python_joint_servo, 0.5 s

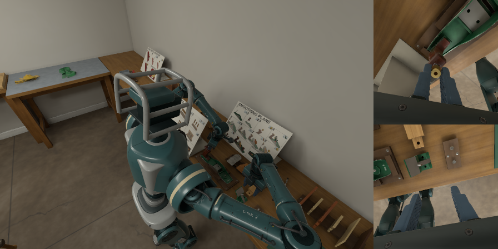R joints 113 68 -115 128 -85 82 -123, 351 -268 1043, -1 0 -100, 0 -100 0, 50. L joints 105 14 -116 104 -81 83 25, 392 78 996, -1 31 -95, -87 -48 -15, 16. Torso joints 470. Base. Camera -153 -482 1826, 42 64 -65, 84 -55 0
right.servo_j([1.978, 1.182, -2.009, 2.228, -1.477, 1.434, -2.141])
right.gripper.move(0.050)
left.servo_j([1.837, 0.238, -2.026, 1.810, -1.415, 1.449, 0.432])
left.gripper.move(0.016)
torso.move(0.470)
base.move(0.000, 0.000, 0.000)

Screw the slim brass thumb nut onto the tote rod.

right.servo_j([1.979, 1.182, -2.009, 2.228, -1.475, 1.436, -2.141])
left.servo_j([1.892, 0.220, -2.085, 1.811, -1.363, 1.392, 1.530])
left.gripper.move(0.009)
